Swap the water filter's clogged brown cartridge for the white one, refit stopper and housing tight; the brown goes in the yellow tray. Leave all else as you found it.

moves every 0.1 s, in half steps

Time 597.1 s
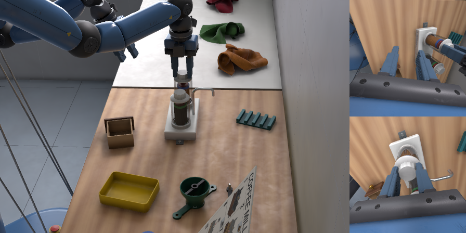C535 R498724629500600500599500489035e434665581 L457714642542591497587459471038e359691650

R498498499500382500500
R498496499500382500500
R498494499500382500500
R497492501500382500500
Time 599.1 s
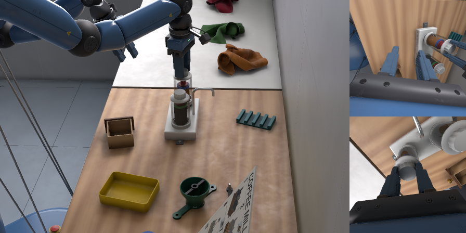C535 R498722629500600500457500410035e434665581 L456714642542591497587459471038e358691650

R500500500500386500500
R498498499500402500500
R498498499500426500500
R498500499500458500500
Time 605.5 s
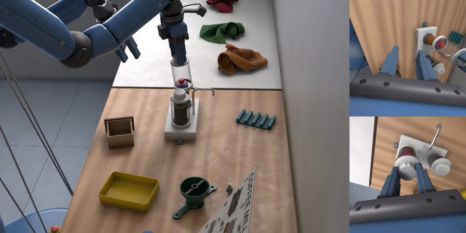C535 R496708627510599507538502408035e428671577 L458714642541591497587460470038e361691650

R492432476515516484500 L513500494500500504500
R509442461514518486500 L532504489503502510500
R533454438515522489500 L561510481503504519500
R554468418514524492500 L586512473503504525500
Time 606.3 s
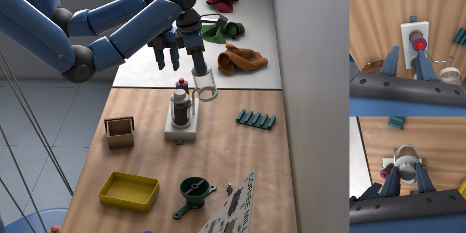C535 R513702597517598511506510401035e432674563 L490719631508600500593492464038e405683644

R545584434486516525500 L564506480501504520500
R541588439488514521500 L539502487501502513500
R535586449489512517500 L517502494
R526580461491510512500
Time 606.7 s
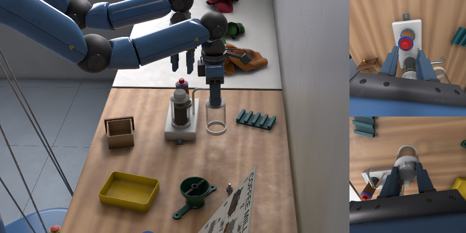C535 R522722584501600501495501400035e443665561 L498719629499600500593501463038e420673641

R512566479
R505552493
R500534500
R499520502500500500500
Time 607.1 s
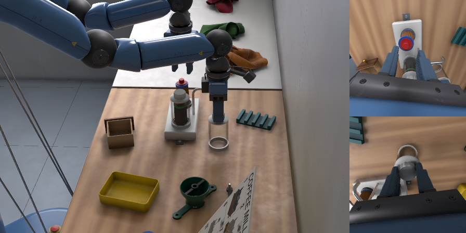C535 R523731582500600500494500400035e446662561 L498719629500600500593500463038e420674641

R499510502
R499504502
hold
hold
R499502502500500500524 L500512500
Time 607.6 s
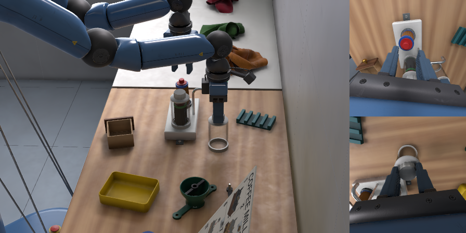C535 R523732582500600500494500400035e447662561 L498719629500600500593500463038e420674641

L500522500
L500532500
L503536499
L500532500
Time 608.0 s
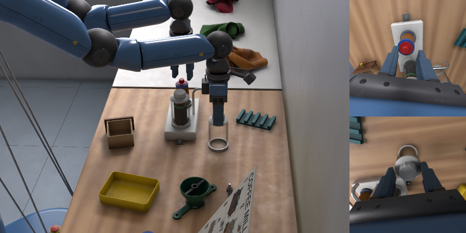C535 R523733582500600500494500400059e447662561 L498726629500600500593500463038e419674641

L500522500498500499462
L500512500
L498504499
hold
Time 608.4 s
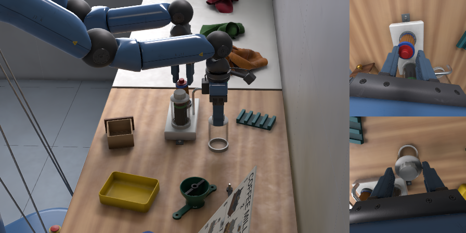C535 R523733583500600500494500400059e447662561 L498729629500600500593500463037e419674641

L500500500
hold
hold
hold
hold
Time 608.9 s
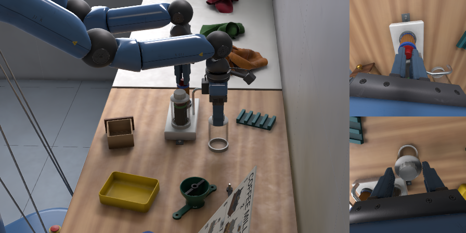C535 R523733582500600500494500400059e447662561 L498729629500600499593500463014e419674641

R500476500 L500492500
R500456500 L500484500
R498448499 L500476500
R496452499 L500466500
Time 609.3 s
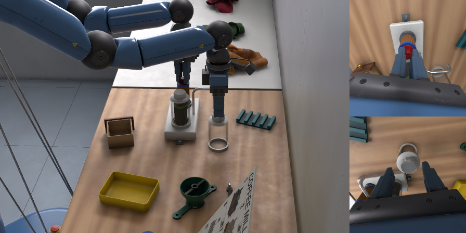C535 R523724583500600500494500400059e446663561 L498727629500600499593500463014e419674641

R496468499 L498458499
L498450499
L500454500
L498470499
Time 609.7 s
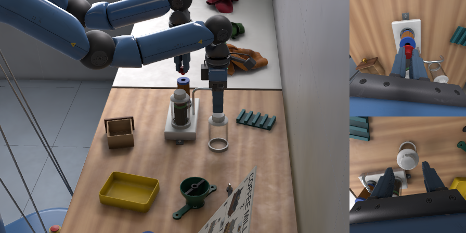C535 R522721582500600500494500400059e446663561 L498718629500600499593499463014e420673641

L498494499
hold
hold
hold
hold
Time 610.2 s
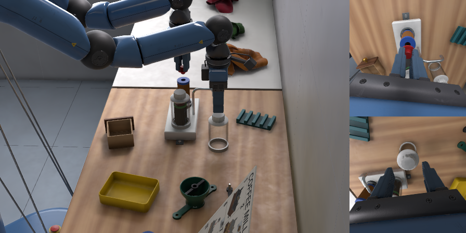C535 R523722582500600500494500400059e446663561 L498718628500600499593500463014e420673641

hold
R495500513501498496500 L499498514501498496500
R486500529503494493500 L496496533502494490500
R473500554504486484500 L491494561503488482500
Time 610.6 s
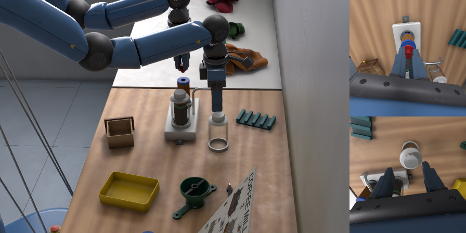C535 R522722585503600501496501400059e443665561 L498717632503600500594497465014e418675642

R459500576506480479500 L488490586504482474500
R452500591506478474500 L486488602502478468500
R449500596505476472500 L486488608501476466500
R449502598505476472500 L487488604500478468500
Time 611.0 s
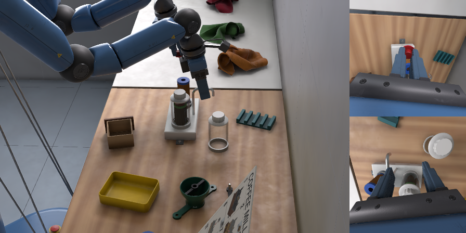C535 R512722604521598507513504401059e429675565 L495715653526597503595475480014e404683650

R451502597505476472500 L488488592498480471500
R456502590504478474500 L492492565500486478500
R460502581503480475500 L497494540501492487500
R470500559501486481500 L500496517500496494500
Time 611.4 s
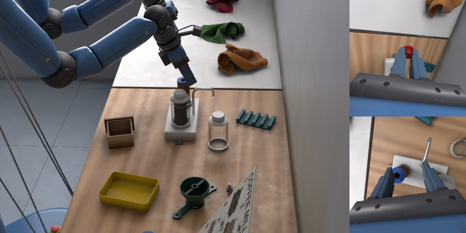C535 R502722624539591514530502405059e416681569 L493713668541591506591460490014e395687654

R482500536501492487500
R492500516 L500500500
hold
hold
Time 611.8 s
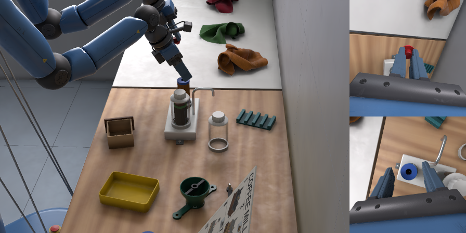C535 R499722629543589515534500406059e413682569 L493713669542591506591459491014e395687654

R500512500
R502524501
R502536501
R502544501
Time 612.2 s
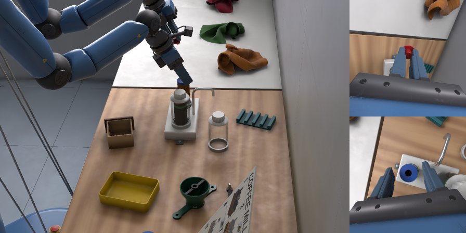C535 R500727630543589516534500406059e414682569 L493713669542591506591459491014e395687654

R500540500
R500528500500500500460
R500516500500500500460
R500506500500500500460
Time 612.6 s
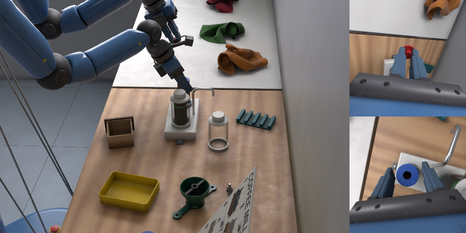C535 R500734630543589515534500406050e413682569 L493713669542591506591459491014e395687654

R498500499500500500460
R497500501500500500490
R497500501500500500490
R497500501500500500490
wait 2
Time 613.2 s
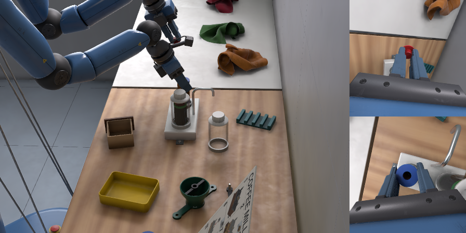C535 R500734630543589515534500406038e413682569 L493713669542591506591459491014e395687654

hold
hold
R497488501
R497476501
R499460502
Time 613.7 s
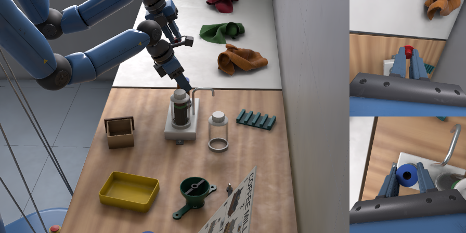C535 R500734629542590515534499406038e413682569 L494714669541591506591459491014e395687654

R497440501
R491422496
R475424488501504496500 L491494496
R441476464499510502500
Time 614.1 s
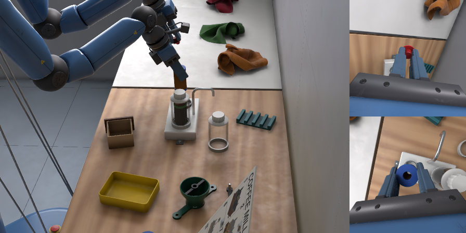C535 R496721628543589515532500405038e412682568 L493713669542591506591459491014e395687654

R423500450499516504500
R413512436499520504500
R410512422499522504500
R419510406499524504500
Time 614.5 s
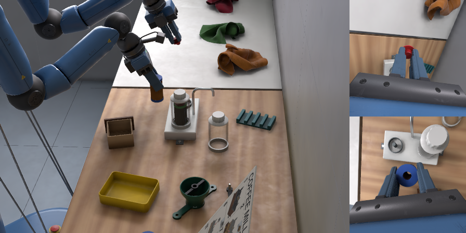C535 R479723615543590509519501402038e397689557 L493713669541591506591459491014e395687654

R435508393499526504500
R456510382499528504500
R474510376499528502500
R482510375497526501500
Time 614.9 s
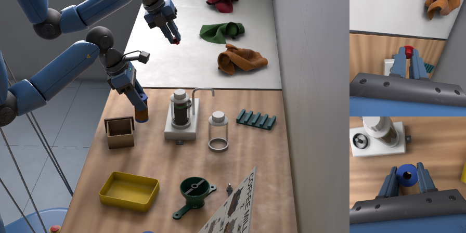C535 R468724587543590500497501400038e383692543 L493713669542591506591459491014e395687654

R485510374497526501500
R485510374498526499500
R482508375498526499500
R481508374496526499500
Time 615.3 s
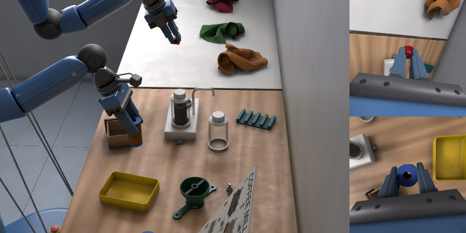C535 R465726560542590491478501402038e369690537 L493713669542591506591459491014e395687654

R482508375497526497500
R485508378497526497500
R485508389497524497500
R488506416499518497500
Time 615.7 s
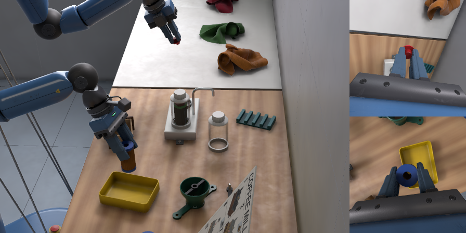C535 R462727537542589484462500407038e359689541 L493713669542591506591459491014e395687654

R491506447498512499500
R497504475
R499502491
hold
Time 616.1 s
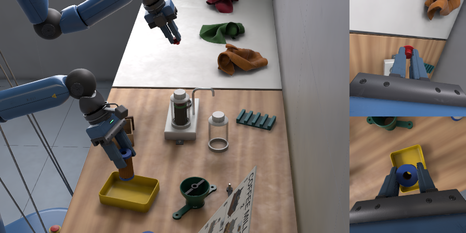C535 R461728530541589481458500409038e358688543 L493713669542591506591459491014e395687654

hold
R498514499
R498528499
R498544499
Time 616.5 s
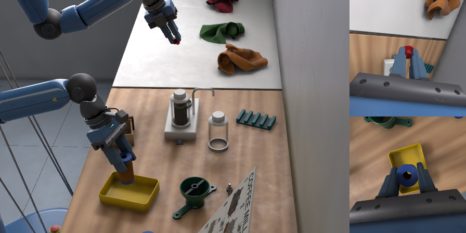C535 R461732530541589481458500409038e357688543 L493713669542591506591459491014e395687654

R500556500500502500500
R500552500
R500538500
R498526499
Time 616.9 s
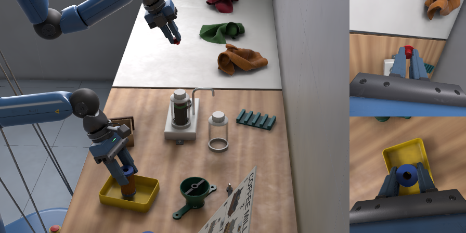C535 R461743530541589480457500410038e357688543 L493713669542591506591459491014e395687654

R498518499500500500529
R497510501
R500504500
R500500500
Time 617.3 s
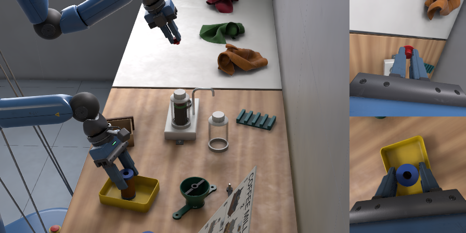C535 R461745530541589480457500410047e357688543 L493713669542591506591459491014e395687654

hold
hold
hold
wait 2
R500484500
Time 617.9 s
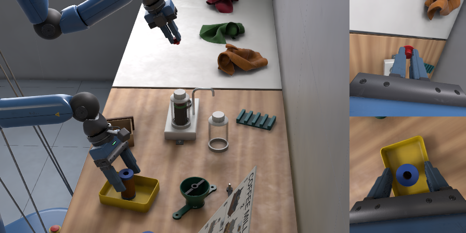C535 R461744530541589480457500410067e357688543 L493713669542591506591459491014e395687654

R500466500
R500442500
R501424496
R505436481500506500500
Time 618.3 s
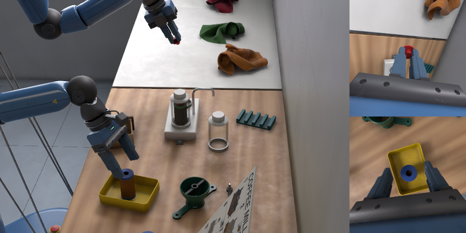C535 R461733530541589480457500410067e357688543 L493713669542591506591459491014e395687654

R510460459502512501500
R519486430501520503500
R528504406501528503500
R532512392501532503500
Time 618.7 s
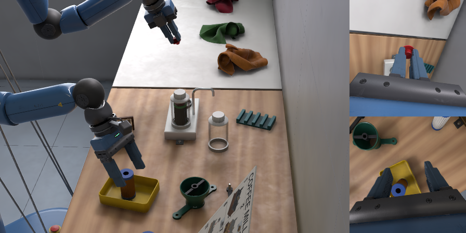C535 R465728515537590476444500417067e366690546 L493713669542591506591459491014e395687654

R531512388499534502500
R529512387498534499500
R529512389498532499500
R529510393496532499500
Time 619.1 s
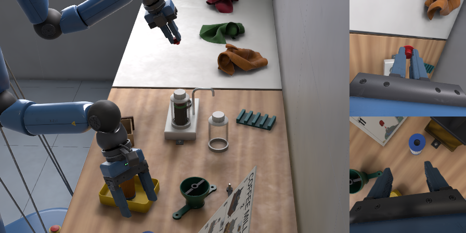C535 R472731488528590467423500436067e382692542 L493713669542591506591459491014e395687654

R527510403496530499500
R520508428498522499500
R513504456498512499500
R505500481498506499500
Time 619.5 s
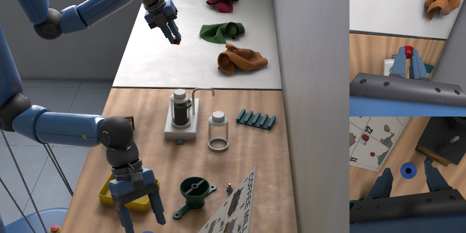C535 R476733474524589462415500447067e393691536 L493713669542591506591459491014e395687654

hold
hold
hold
R503514499
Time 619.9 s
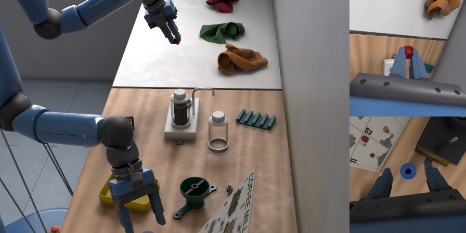C535 R476733474524589461415500447067e393691536 L493713669542591506591459491014e395687654

R504528500
R504538500
R502544501
R500540500
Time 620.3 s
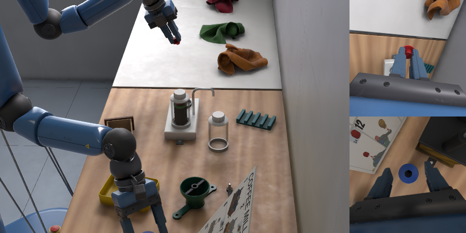C535 R477742474524589461415500447067e393691536 L493713669542591506591459491014e395687654

R498530499500500500460
R498516499500500500460
R500506500498500499460
hold
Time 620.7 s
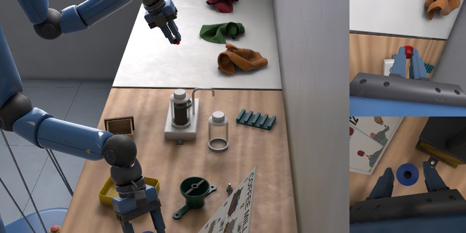C535 R477745474524589461415500447062e393691536 L493713669542591506591459491014e395687654

R499500502500500500460
R500500500500500500460
R500500500500500500490
R500500500500500500490
R500500500500500500490
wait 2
R498482499
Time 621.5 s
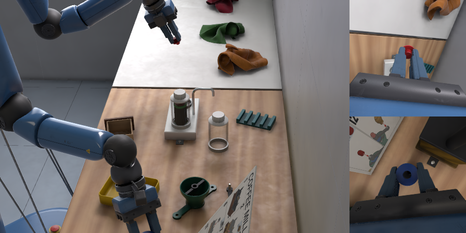C535 R477745474524589461415500448038e393691536 L493713669542591506591459491014e395687654

R497464501
R494446509502498501500
R490432520502496501500
R483416538502494501500
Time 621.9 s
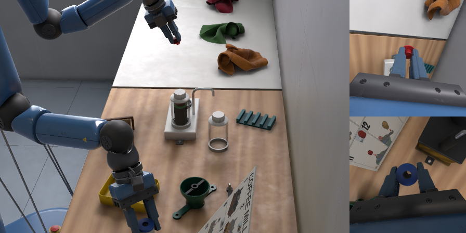C535 R476734476524589462416500446038e392691537 L493713669542591506591459491014e395687654

R474406554501492503500
R472404566501488503500
R476410577503484503500
R486424591504480506500
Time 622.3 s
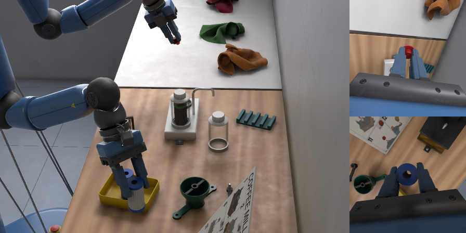C535 R470713490526590465421499439038e387691540 L493713669542591506591459491014e395687654

R497444606504474506500
R509466615504470506500
R516482622506466507500
R519490626507464505500
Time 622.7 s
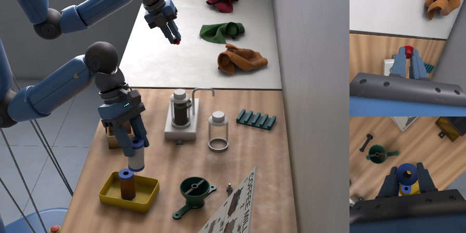C535 R471705515529592473436498423038e386691542 L493713669542591507591459491014e395687654

R521492626506464502500
R521494626504464501500
R521494626504464501500
R521494626504464501500
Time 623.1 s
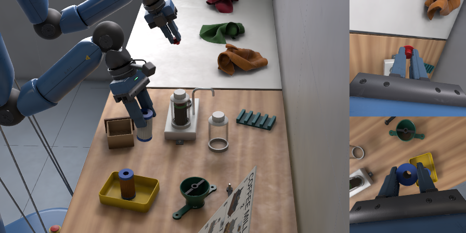C535 R476703542533593484459499409038e389691543 L493713669542591507591459491014e395687654

R521492626504464500500
R521492626504464500500
R521492626503464497500
R521492628503464497500
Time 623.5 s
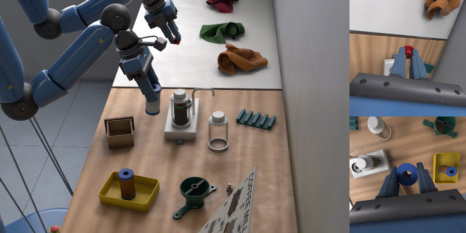C535 R480701570537593495485500401038e396690548 L493713669542591507591459491014e395687654

R521492628502464494500
R523494627502464494500
R523500627502466494500
R527518622502468494500
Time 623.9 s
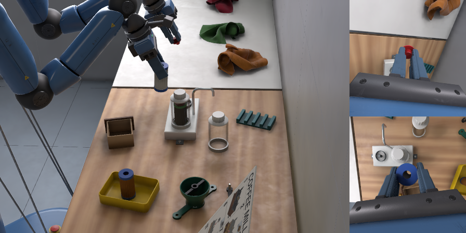C535 R485700597540592505511501401038e404688557 L493713669542591507591459491014e395687654

R533538614501472492500
R537560598501478492500
R538578584502482494500
R539588571501486496500
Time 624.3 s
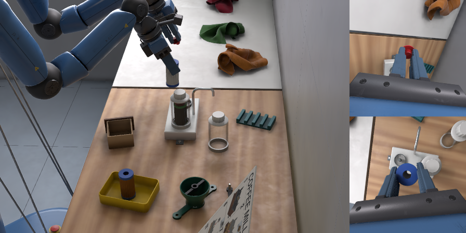C535 R493713619542590513528500404038e409685564 L493713669542591506591459491014e395687654

R537586560501490496500
R527564545501492496500
R517542528
R508520514
